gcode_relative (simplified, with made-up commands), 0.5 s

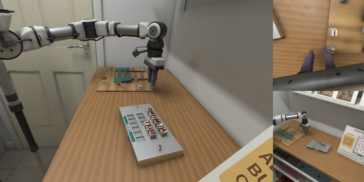R 816 -71 72, 0 0 -100, -9 100 0, 26. Base. Camera 571 -640 329, 26 85 -45, 96 -26 5

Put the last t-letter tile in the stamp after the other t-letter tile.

G91 G1 X13.6 Y33.5 Z-12.2 A0.4 B-0.1 C-15.9 S25.9
